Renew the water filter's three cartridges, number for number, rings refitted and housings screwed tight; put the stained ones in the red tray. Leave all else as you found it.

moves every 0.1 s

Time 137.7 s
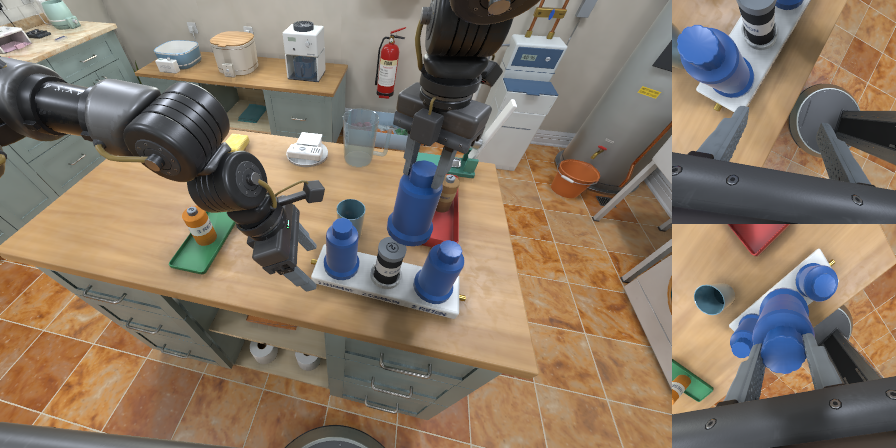C549 R534577343501600500581500441041e582488301 L491610323542591502505500400074e402533328 E505549

R478524496500473501500
R492522498500489501500
hold
R501503500
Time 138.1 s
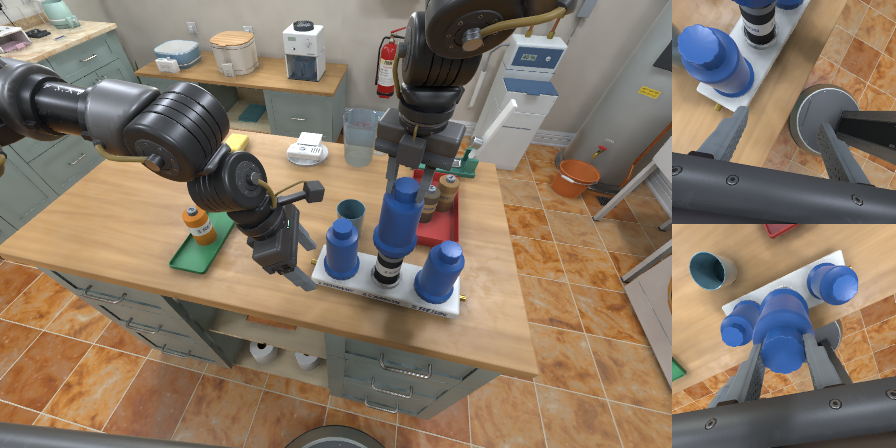C549 R531583342500600500589500455041e578491304 L491610323542591502505500400074e402533328 E505549

hold
R499499499
hold
hold
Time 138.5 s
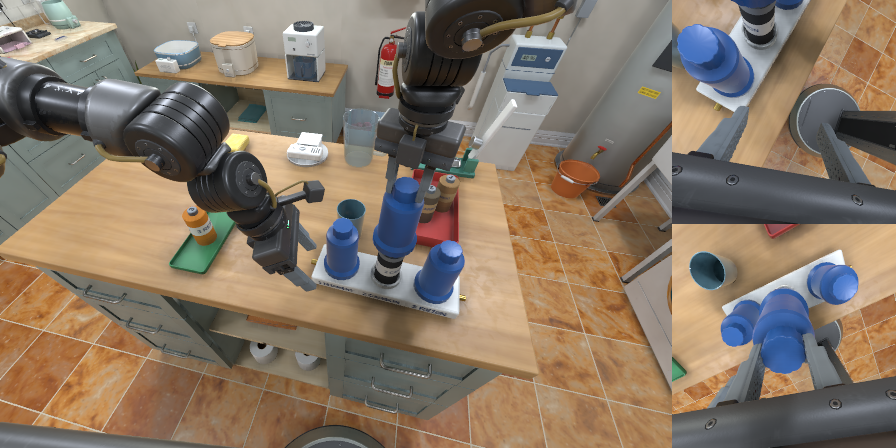C549 R531583342500600501589500455041e579491305 L491610323542591502505500400074e403533328 E505549

hold
R502500500
hold
hold
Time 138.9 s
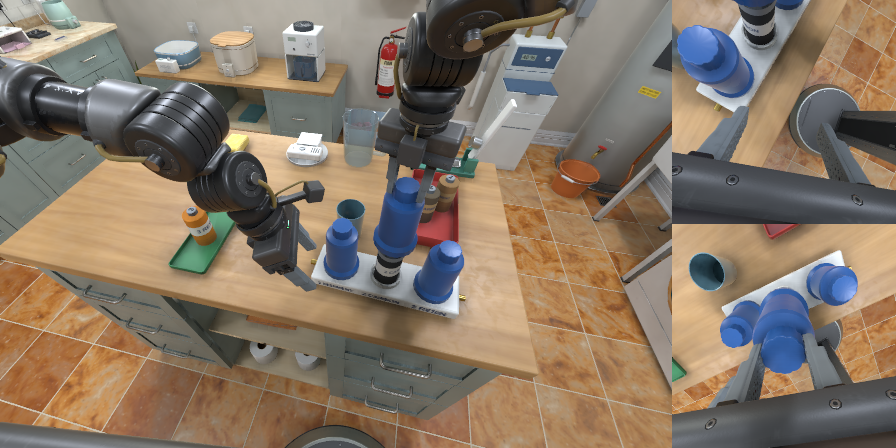C549 R531584342500600501589500455041e579491305 L491610323542591502505500400074e402533328 E505549

hold
R499509499499496500500
R499520498499492500500
R499533498
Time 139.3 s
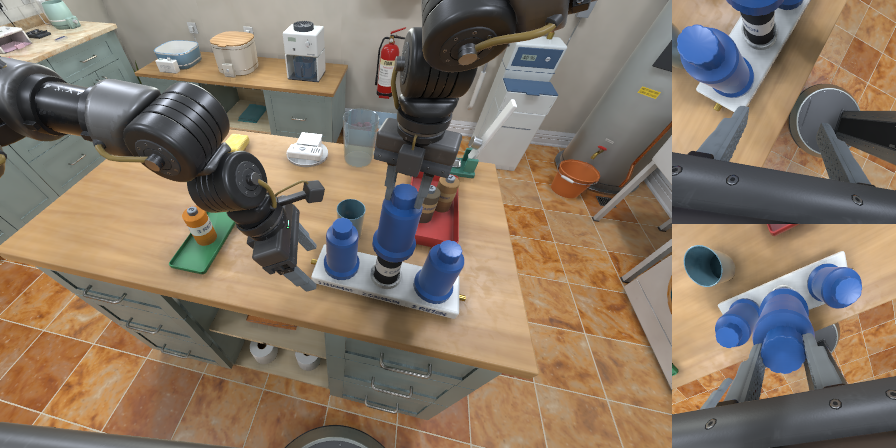C548 R531588342500600500592500461041e579493306 L491610323542591502505500400074e402533328 E505549

R499540499500497500500
R500545500
R501545500
R500537500e496521513
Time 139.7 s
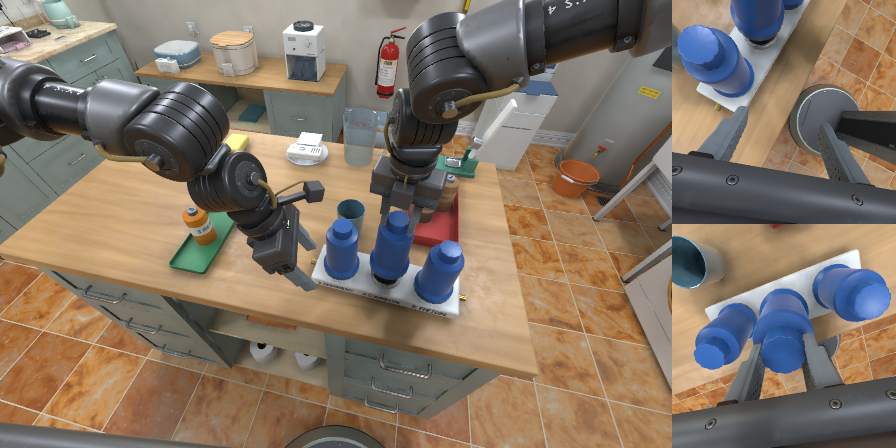C549 R531605342500600500592500461041e578503313 L491610323542591502505500400074e402533328 E505549

R500528499
R500519499
R500513499
R500510500
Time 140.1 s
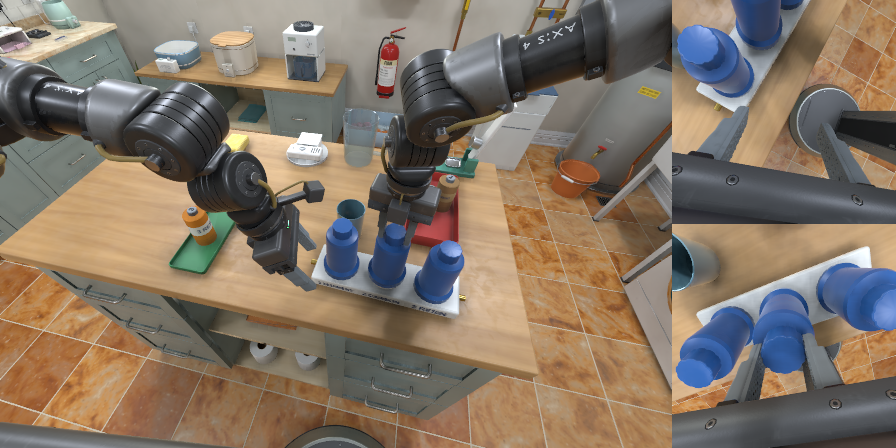C549 R531613342500600500592500461041e577508316 L491610323542591502505500400074e402533328 E505549

R500508500500502500500
R500505500500515500500
R500502500500531500500
R499501500500549500500
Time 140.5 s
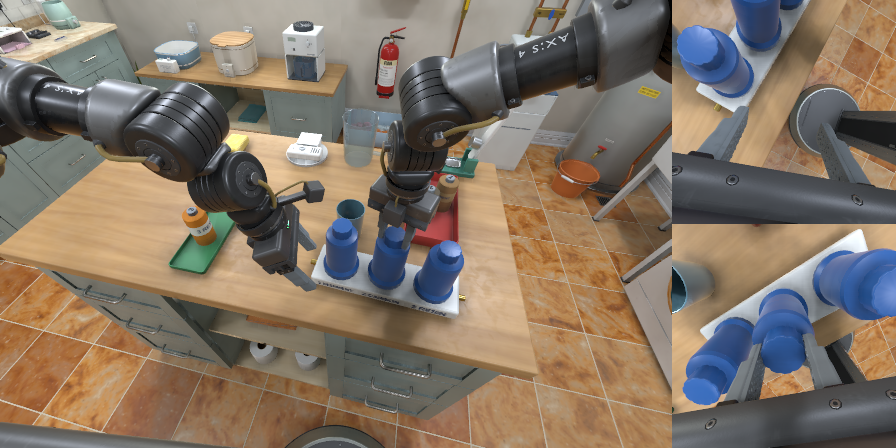C548 R531615342500600500580500439041e577511317 L491610323542591502505500400074e402533328 E505549

R499501500500560500500
R499501501500566500500
R500501501500567500500e505512504
R500501501500568500500
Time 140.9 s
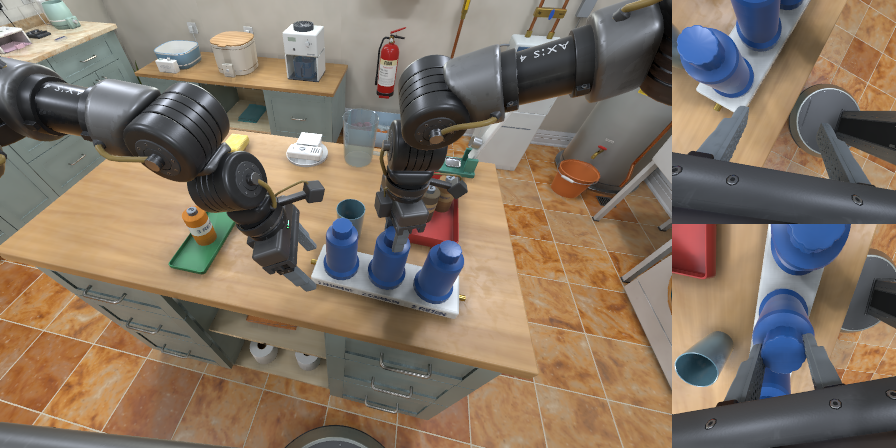C548 R531615342500600500506500400041e580515319 L491610323542591502505500400074e402533328 E505549

R500501500500568500500
R501501500500567499500
R501501500500568499500
R501501500500567499500e504512504
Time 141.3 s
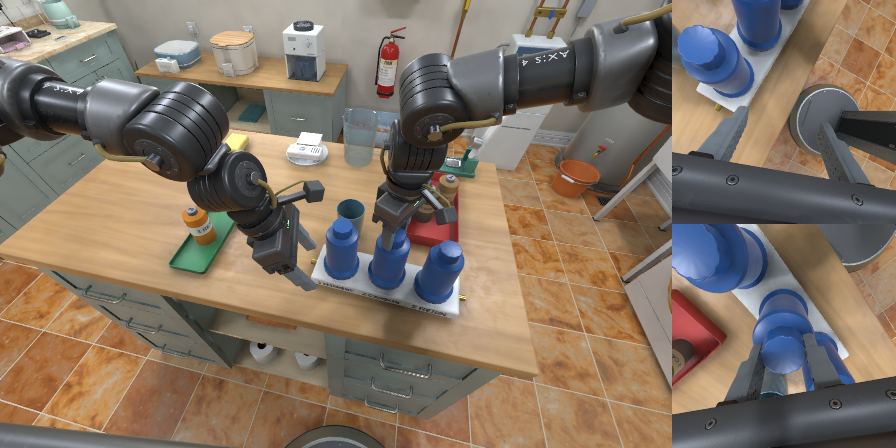C549 R531615342500600500426500433041e583520320 L491610323542591502505500400074e402533328 E505549

R501501500500567499500
R501501499500568499500e504508502
R501501499500568499500e501501500
R501501498500568499500
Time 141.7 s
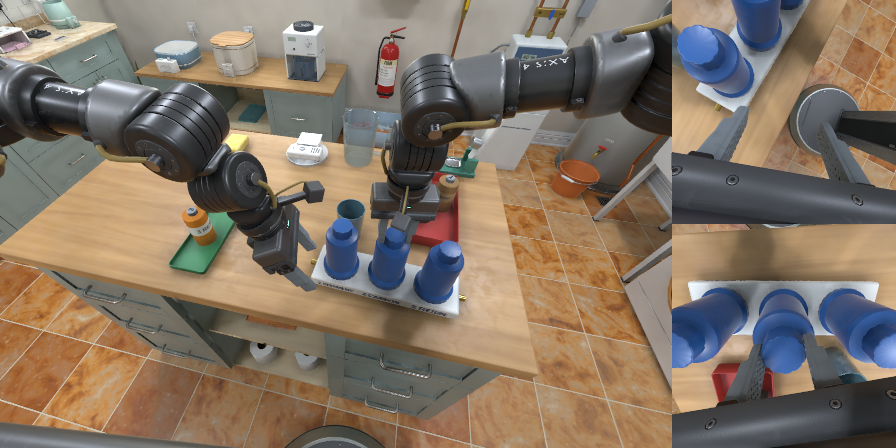C549 R531615342500600500401500515041e584523321 L491610323542591502505500400074e402533328 E505549

R501501498500567499500e500503501
R501501498500567499500e499499500
R500501498500567499500
R500501498500568499500e497498500
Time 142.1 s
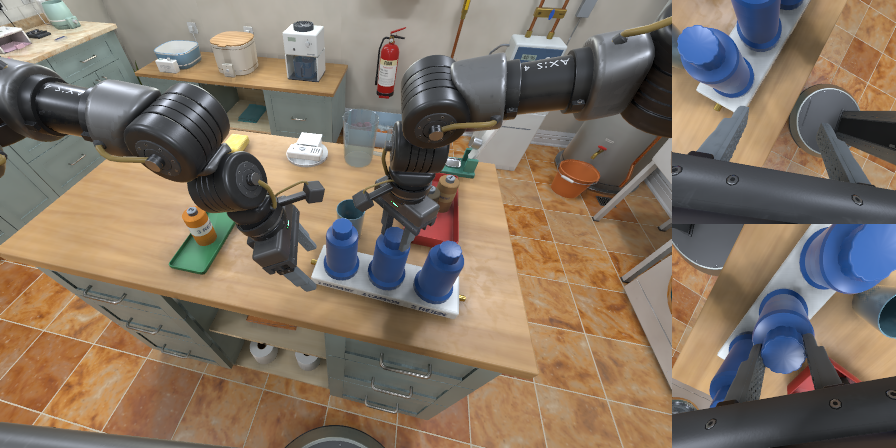C549 R531615342500600500450500587041e585524321 L491610323542591502505500400074e402533328 E505549

R500501498499567500500e498499500
R499501498499567500500
R499501498499567500500e498499500
R499501498500568500500
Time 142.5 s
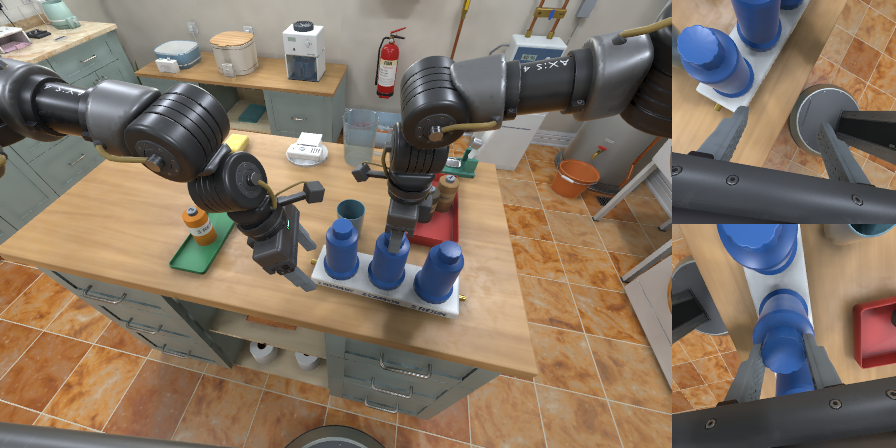C549 R531616342500600500535500594041e584524321 L491610323542591502505500400074e402533328 E505549

R499501498500565500500e498503501
R499501498500558500500e498500500
R499501499500547500500
R499501499500528500500e498498500
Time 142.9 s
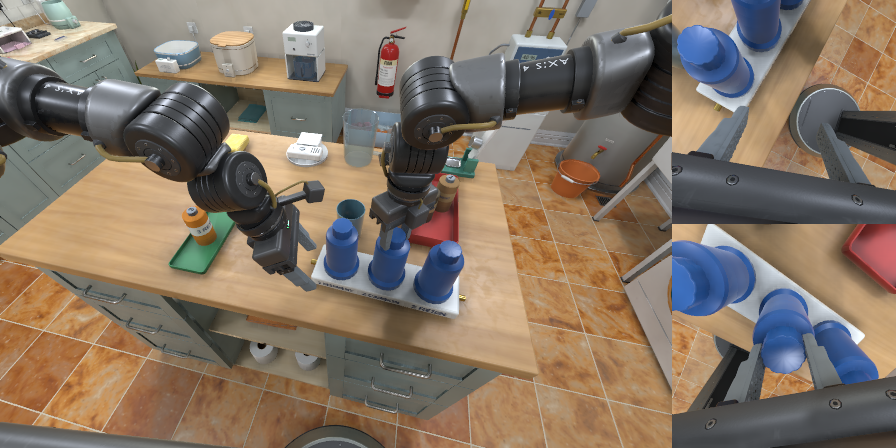C549 R531615342500600500588500547041e584523321 L491610323542591502505500400074e402533328 E505549

R499501499500512500500
hold
hold
hold
R500499500500500500500
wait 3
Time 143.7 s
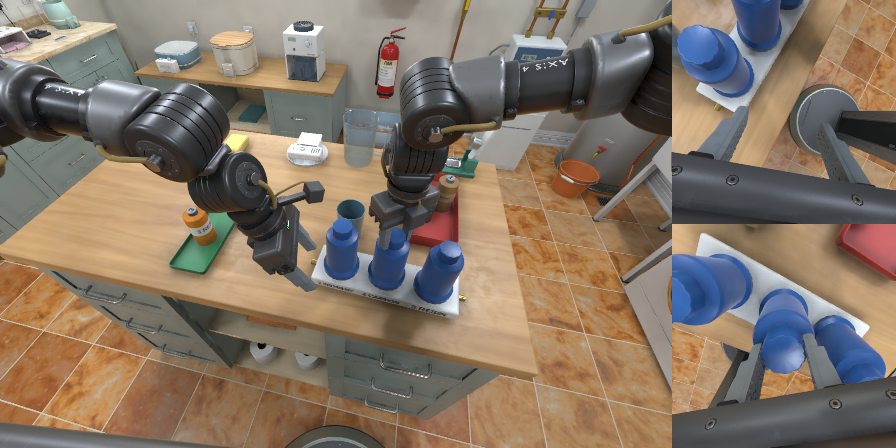C549 R531616342500600500591500542041e584524321 L491610323542591502505500400074e402533328 E505549

R500500500500500500511
hold
hold
hold
